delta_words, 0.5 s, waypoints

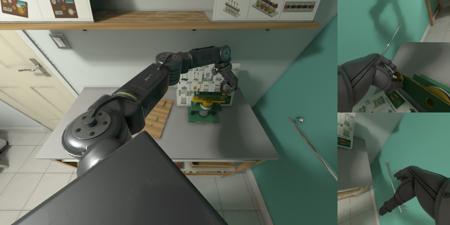R 500 256 66, 0 100 0, 74 0 67, 81, tips 13 -10 103, 18 89 104, 3 90 105, -11 90 102, -24 88 86. L 320 426 483, 0 100 0, -88 0 47, 23, tips 13 -17 104, 20 -53 105, 0 -52 105, -9 -36 47, -18 -35 43. Base. Head 48 52. Camera 662, 0 79 62, 100 0 0

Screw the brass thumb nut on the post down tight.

R left 1 away 2 L left 1 down 1 away 3 ccw 58 open 11t499501500i499490500m503491500r500502505l500502504 B500500500
